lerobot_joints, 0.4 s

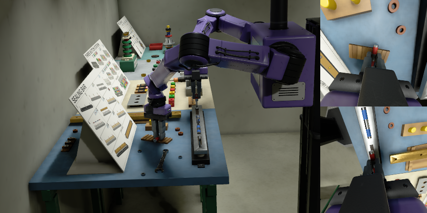R joints 111 54 70 135 -54 -96 16, 351 -149 121, 1 0 -100, 100 2 1, 11. L joints 108 13 53 90 -50 -69 -31, 498 35 23, 0 0 -100, -91 42 0, 16. Torso joints 709. Base. Camera 346 1603 655, 9 -95 -31, -100 -7 -6
{"right_j1.pos": 111.3, "right_j2.pos": 54.3, "right_j3.pos": 70.4, "right_j4.pos": 135.2, "right_j5.pos": -54.2, "right_j6.pos": -95.7, "right_j7.pos": 16.1, "right_grip.pos": 12, "left_j1.pos": 108.1, "left_j2.pos": 13.1, "left_j3.pos": 52.9, "left_j4.pos": 89.8, "left_j5.pos": -50.3, "left_j6.pos": -68.9, "left_j7.pos": -30.9, "left_grip.pos": 17, "t1.pos": 708.6, "forward.pos": 0.0, "left.pos": 0.0, "turn_left.pos": 0.0}

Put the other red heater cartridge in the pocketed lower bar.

{"right_j1.pos": 111.3, "right_j2.pos": 54.3, "right_j3.pos": 70.4, "right_j4.pos": 135.2, "right_j5.pos": -54.2, "right_j6.pos": -95.7, "right_j7.pos": 16.1, "right_grip.pos": 9, "left_j1.pos": 108.1, "left_j2.pos": 13.1, "left_j3.pos": 52.9, "left_j4.pos": 89.8, "left_j5.pos": -50.2, "left_j6.pos": -68.9, "left_j7.pos": -30.9, "left_grip.pos": 9, "t1.pos": 708.6, "forward.pos": 0.0, "left.pos": 0.0, "turn_left.pos": 0.0}
